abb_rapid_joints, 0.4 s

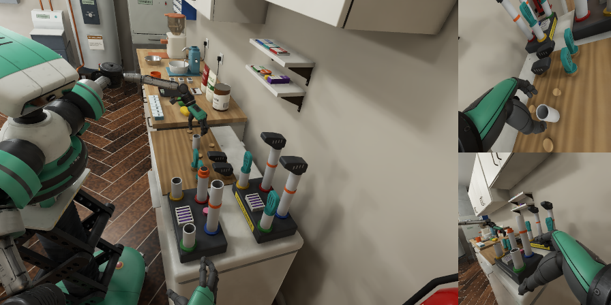R joints 47 42 -19 50 128 -95 -38, 516 -285 178, -35 82 -45, 71 55 45, 96, tips 15 -12 123, 21 106 124, 4 106 125, -13 107 122, -28 104 102. L joints 49 94 -55 87 120 -52 -47, 448 513 128, 0 0 -100, -87 50 0, 63, tips 14 -8 125, 24 -86 126, 6 -86 126, -10 -40 66, -21 -39 60. Torso joints 296. Base. Camera 551 -626 857, 6 80 -60, 99 2 12
T_ROB_R: MoveAbsJ [47.2,41.6,-19.2,50.1,128.2,-95.4,-38.1], vmax, fine, tool0;
T_ROB_R: g_MoveTo 96.0;
T_ROB_R: Set_thumb [15.0,-12.1,123.1];
T_ROB_R: Set_index [21.1,105.7,124.2];
T_ROB_R: Set_middle [4.0,106.3,125.3];
T_ROB_R: Set_ring [-12.5,106.7,121.6];
T_ROB_R: Set_little [-28.1,104.4,102.2];
T_ROB_L: MoveAbsJ [49.4,93.9,-54.9,87.2,120.0,-52.3,-47.1], vmax, fine, tool0;
T_ROB_L: g_MoveTo 63.1;
T_ROB_L: Set_thumb [14.5,-7.9,124.8];
T_ROB_L: Set_index [23.8,-86.1,125.7];
T_ROB_L: Set_middle [6.0,-85.8,125.5];
T_ROB_L: Set_ring [-10.1,-40.4,66.0];
T_ROB_L: Set_little [-21.2,-39.3,59.7];
Set_torso [295.9];
Set_base [0.0,0.0,0.0];

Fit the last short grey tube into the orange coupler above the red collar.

T_ROB_R: Set_thumb [14.9,-12.0,123.1];
T_ROB_L: MoveAbsJ [48.4,93.3,-56.1,85.4,121.2,-51.0,-49.8], vmax, fine, tool0;
T_ROB_L: g_MoveTo 63.4;
T_ROB_L: Set_thumb [14.6,-7.9,124.8];
T_ROB_L: Set_index [23.8,-86.3,125.7];
T_ROB_L: Set_middle [5.9,-85.4,125.6];
T_ROB_L: Set_little [-21.6,-39.2,59.1];
Set_base [0.1,0.0,0.0];
